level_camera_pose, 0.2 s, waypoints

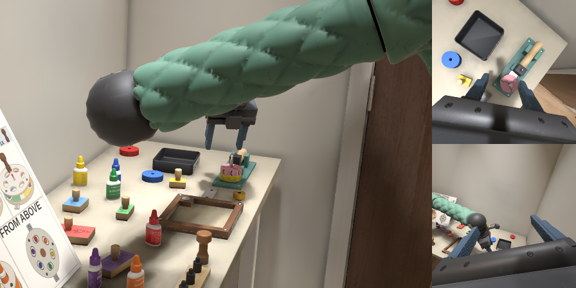R 256 172 1651, -100 7 -4, -6 -37 93, 110. L 52 483 1603, -9 92 37, 98 0 22, 64. Base. Camera 580, 2 29 96, 100 -7 0
R564543663400507496494463593110 L513621651491592537598500522064 B500500500

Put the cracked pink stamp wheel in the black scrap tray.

L518627651492592537598500521064
